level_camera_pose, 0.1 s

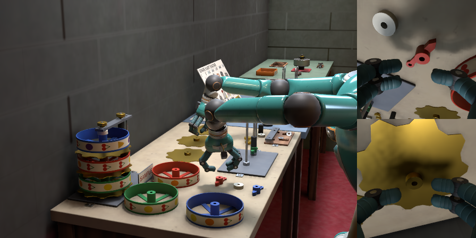R 78 562 1975, -28 96 8, -56 -9 -83, 35, tips 0 -27 129, 12 25 130, -12 25 130. L 135 546 1483, 10 93 34, -99 13 -6, 35, tips 0 27 130, 12 -25 130, -12 -26 130. Base. Camera 597, 0 24 97, 100 1 0
R520641744472596508444491417035t500500500i500500500m500500500 L534637621510593534401513494035t500500500i500500500m500500500 B500500500

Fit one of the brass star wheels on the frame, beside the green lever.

R518644744472596509444491417036 Lm500499501
